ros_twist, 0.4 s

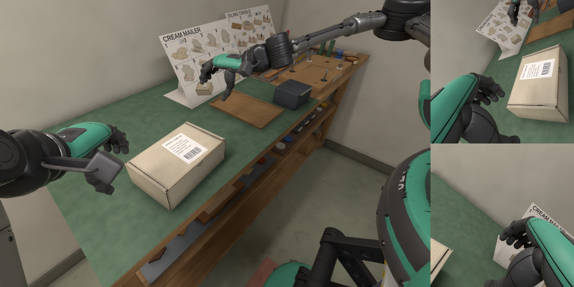R 576 -173 189, 42 1 -91, 91 1 42, 68, tips 15 5 125, 21 88 125, 4 88 125, -13 88 122, -27 91 109. L 523 193 193, 16 -20 -97, -56 79 -26, 67, tips 15 -6 124, 21 -88 125, 4 -88 125, -12 -88 122, -28 -90 109. Base. Camera 213 290 477, 47 -60 -65, -79 -61 -1

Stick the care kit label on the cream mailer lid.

right_twist: {linear: {x: -0.004, y: -0.001, z: 0.001}, angular: {x: 0.00, y: 0.00, z: 0.00}}
right_gripper: {position: 0.068}
right_thumb: {thumb_x: 0.000, thumb_y: 0.000, thumb_z: 0.000}
right_index: {index_x: 0.000, index_y: 0.000, index_z: 0.000}
right_middle: {middle_x: 0.000, middle_y: 0.000, middle_z: 0.000}
right_ring: {ring_x: 0.000, ring_y: 0.000, ring_z: 0.000}
right_little: {little_x: 0.000, little_y: 0.000, little_z: 0.000}
left_twist: {linear: {x: 0.000, y: 0.000, z: -0.001}, angular: {x: 0.00, y: 0.00, z: 0.00}}
left_gripper: {position: 0.068}
left_thumb: {thumb_x: 0.000, thumb_y: 0.000, thumb_z: 0.000}
left_index: {index_x: 0.000, index_y: 0.000, index_z: 0.000}
left_middle: {middle_x: 0.000, middle_y: 0.000, middle_z: 0.000}
left_ring: {ring_x: 0.000, ring_y: 0.000, ring_z: 0.000}
left_little: {little_x: 0.000, little_y: 0.000, little_z: 0.000}
cmd_vel: {linear: {x: 0.000, y: 0.000}, angular: {z: 0.000}}
